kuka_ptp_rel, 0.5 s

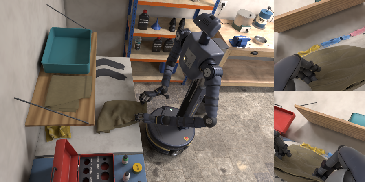R joints 0 9 -57 92 -81 -45 107, 456 59 834, 68 30 -67, 71 -8 70, 1, tips 15 34 125, 22 50 126, 4 50 125, -12 47 122, -27 67 109. L joints 13 47 -54 90 -104 -13 167, 520 171 806, 44 -48 -76, -80 18 -58, 46, tips 16 -22 124, 20 -96 127, 4 -70 126, -12 -79 121, -27 -99 105. Torso joints 765. Base. Camera 1039 1058 2204, -31 -61 -73, -94 32 13

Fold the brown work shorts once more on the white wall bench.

R: GRIP(0.0)
L: PTP_REL {A1 -0.59, A2 0.07, A3 0.83, A4 0.64, A5 0.79, A6 0.47, A7 -1.09}
L: GRIP(0.0)
L: SET_thumb({thumb_x 0.9, thumb_y -13.1, thumb_z -5.0})
L: SET_index({index_x -0.2, index_y 15.1, index_z -2.3})
L: SET_middle({middle_x 0.7, middle_y 10.9, middle_z -2.6})
L: SET_ring({ring_x -0.4, ring_y 7.8, ring_z 0.2})
L: SET_little({little_x 0.7, little_y 6.9, little_z 3.3})
